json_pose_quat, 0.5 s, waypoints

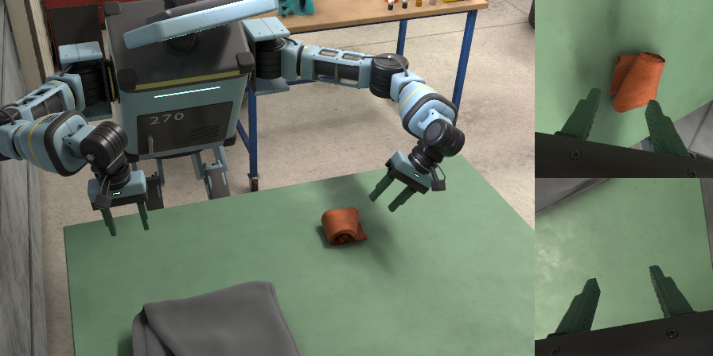R 574 -216 174, 2 11 -99, -15 -98 -11, 58. L 567 383 94, -10 -58 -81, -14 -79 59, 53. Base. Camera 1702 -267 1091, -77 24 -59, 30 95 0
{"right": {"position": [0.574, -0.216, 0.174], "rotation": [0.054, -0.996, 0.075, -0.006], "gripper": 0.058}, "left": {"position": [0.567, 0.383, 0.094], "rotation": [0.310, 0.947, -0.084, -0.024], "gripper": 0.053}, "base": [0.000, 0.000, 0.000]}

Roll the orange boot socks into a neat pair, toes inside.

{"left": {"position": [0.566, 0.391, 0.106], "rotation": [0.292, 0.952, -0.086, -0.021], "gripper": 0.059}}
